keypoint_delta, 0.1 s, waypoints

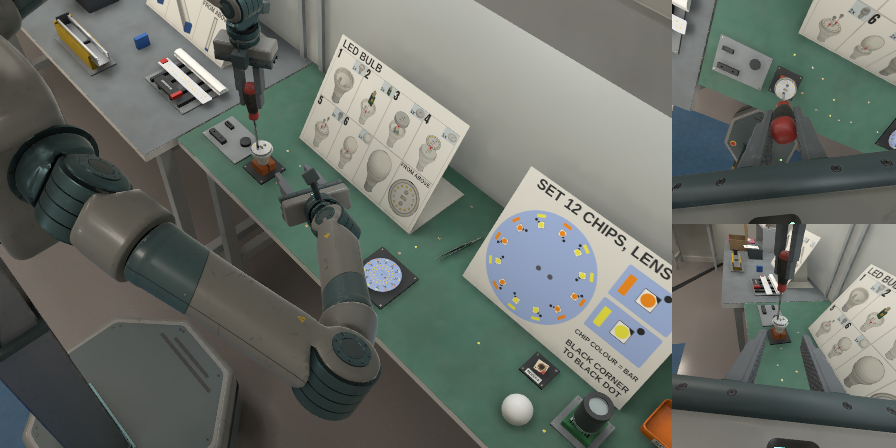R -85 1048 927, -34 41 85, 93 0 37, 52. L -189 1035 1146, 0 100 -1, 96 0 -28, 29. Base. Camera 1277, 0 79 61, 100 0 0

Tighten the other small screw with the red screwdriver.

R500500500500500500500499500 L500505499456499497539499508 B500501500
